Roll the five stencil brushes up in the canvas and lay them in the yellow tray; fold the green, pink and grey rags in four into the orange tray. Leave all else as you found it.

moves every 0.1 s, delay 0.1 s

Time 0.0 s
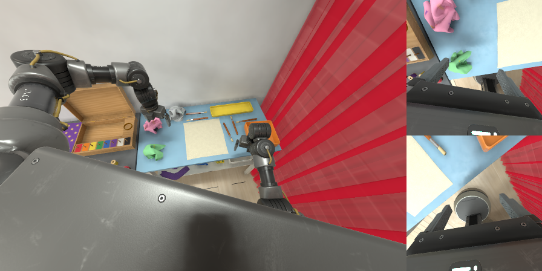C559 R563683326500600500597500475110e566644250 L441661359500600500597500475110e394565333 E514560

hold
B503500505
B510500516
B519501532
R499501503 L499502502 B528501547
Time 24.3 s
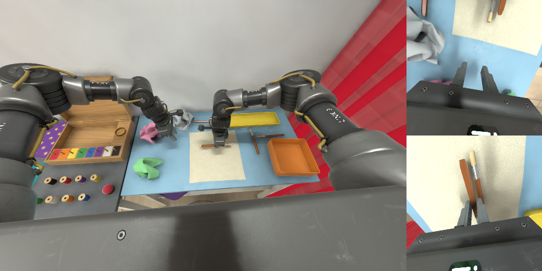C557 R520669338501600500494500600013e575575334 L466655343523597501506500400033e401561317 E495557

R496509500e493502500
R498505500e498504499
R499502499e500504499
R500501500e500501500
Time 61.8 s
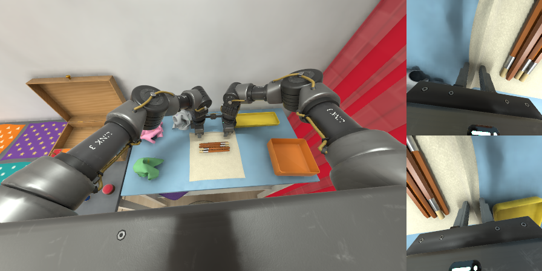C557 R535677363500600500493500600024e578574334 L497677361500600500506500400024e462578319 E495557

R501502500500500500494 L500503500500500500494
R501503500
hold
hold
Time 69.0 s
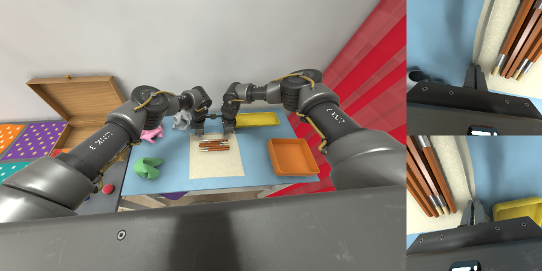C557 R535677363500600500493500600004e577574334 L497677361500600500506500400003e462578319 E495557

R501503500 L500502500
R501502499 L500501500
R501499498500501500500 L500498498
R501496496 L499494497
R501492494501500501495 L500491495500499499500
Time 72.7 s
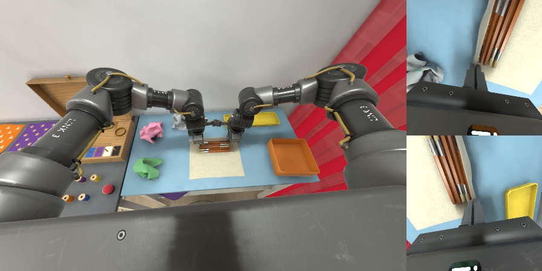C557 R537662346492598520494480598002e597567331 L498662343506598520507520402002e440568324 E495557

R501495492503500501500e503497499 L501495491504501500500
R501496492503500501500e503495500 L500496492503500500500
R500496493503500501500e503497500 L500497493502500500500
L500498496502500500500
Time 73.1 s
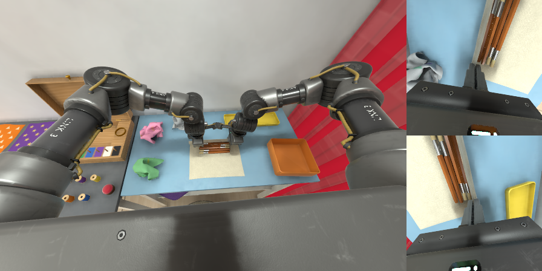C557 R537660342490597524494475597002e599566330 L498660340506597524507524403002e439567324 E495557

R500499499
hold
hold
L500499499
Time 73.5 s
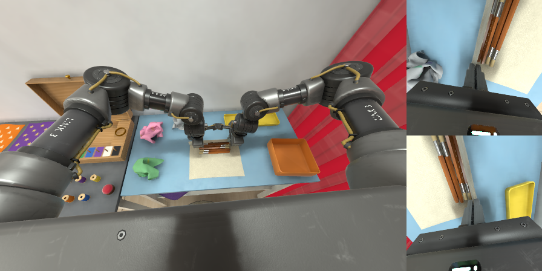C557 R537660342490596525494475597002e599566330 L498660339506596526506525403002e439567324 E495557

hold
hold
hold
hold
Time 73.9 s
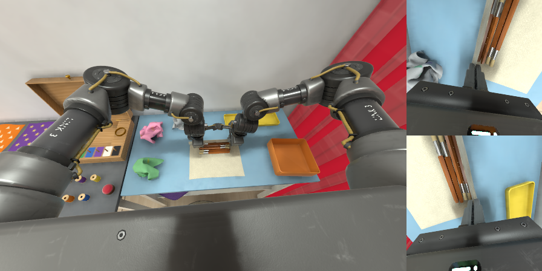C557 R537660342490596525494475597002e599566330 L498660339506596526506525403002e439567324 E495557

hold
hold
hold
hold
R500500499501500500500 L500501500
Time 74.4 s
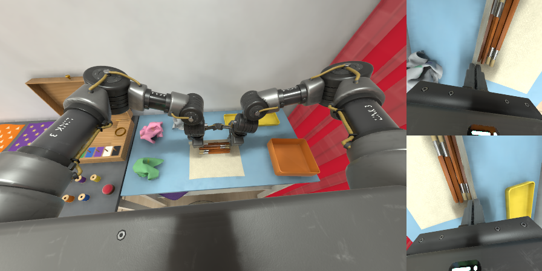C557 R537660342490596525494475597002e599566330 L498660339506596526506525403002e439567324 E495557

R500501498 L500501499501500499500
R500502497502500501500 L500503497502500499500
R500504496503499502500 L500504496503500499500
R501506494504499502500 L500506494504501499500
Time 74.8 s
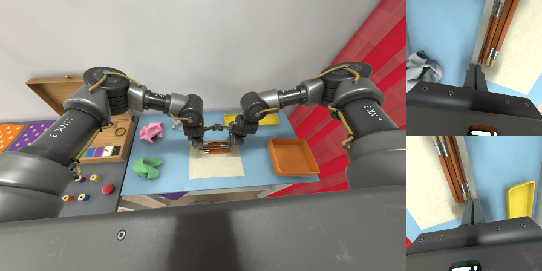C557 R537660341489596526495473596002e600567330 L498660339507596527507527404002e439567324 E495557

R501508493505499502500 L500508493505501499500
R501509492505499503500 L500509492506501498500e502507498
R501509492506499503500 L500509492506501498500
R501509493506500503500 L500509493506501498500
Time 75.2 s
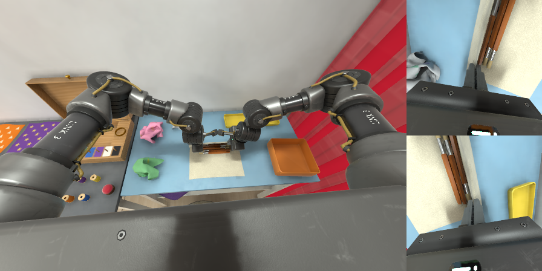C557 R537663338486594532494467594002e603571328 L498663336509594534506533406002e439570324 E495557

R500509494506500503500 L500509494506500498500
R500510495506499502500 L500510495506500499500
R501510495506499502500 L500510495506501499500
R501509496505499502500 L500509496505501499500
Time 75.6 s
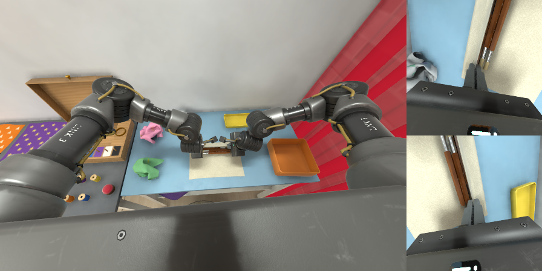C557 R537668336482590540495459591002e607578325 L499667334512590541506541409002e439575323 E495557

R501507497504499502500 L500507497504501499500
L500504498
R500501500501500500500 L500502499501500500500
R500500500501500500500 L499501500
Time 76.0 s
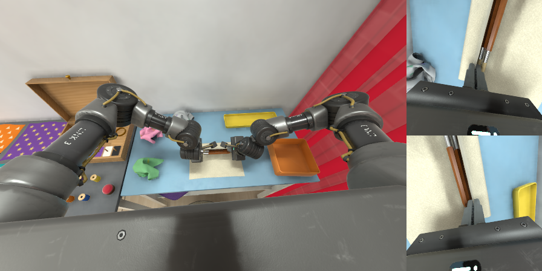C557 R538671335479587544495454588002e611583321 L499670332514588546506546411003e439578322 E495557

hold
R500500500
hold
hold
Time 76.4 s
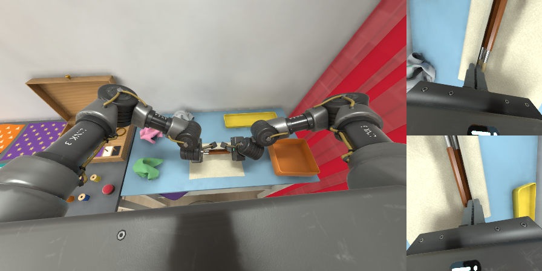C557 R538671335479587545495453588002e611584321 L499671332514587547506546412003e439579322 E495557

L500500500500500500528
hold
hold
hold
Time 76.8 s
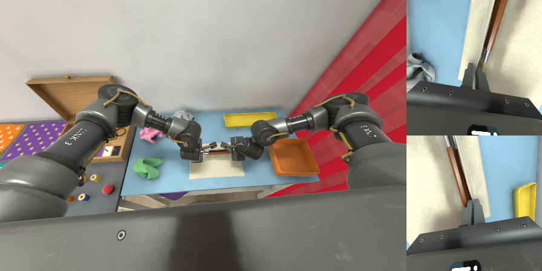C557 R538671335479587545495453588002e611584321 L499671332514587547506546411015e439579322 E495557

hold
hold
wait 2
R500500500500500500528
hold
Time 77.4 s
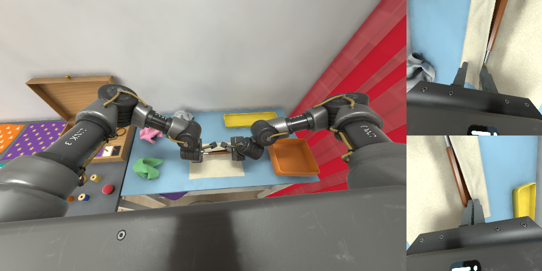C557 R538671335479587545495453588002e611584321 L499671332514587547506546411031e439579322 E495557

hold
hold
hold
hold
